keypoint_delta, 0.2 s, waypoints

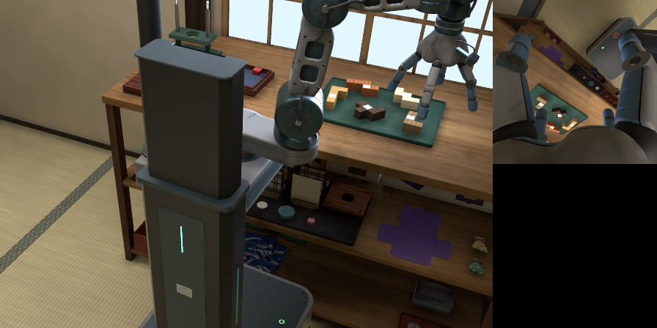R 450 644 1178, 0 100 0, -89 0 45, 160, tips 0 -93 158, 93 0 158, 0 93 158, -93 0 158. Base. Camera 1737, 2 59 81, 100 -3 0

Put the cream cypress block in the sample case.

R500500500501501499501501499i500500500 B509500529
